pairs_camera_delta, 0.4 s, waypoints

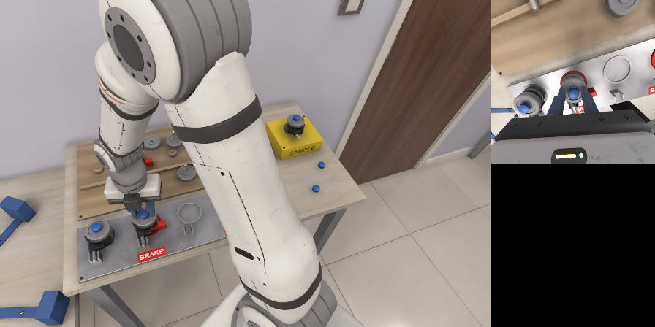R -253 119 723, -6 65 76, 99 -6 13, 30. Base. Camera 1594, 6 -65 -76

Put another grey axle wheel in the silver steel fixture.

position x=+1 y=-13 z=-11 rotation rx=+0.1 ry=+0.0 rz=+0.0 grip=+37 | base forward=+0 left=+0 turn_left=+0.0
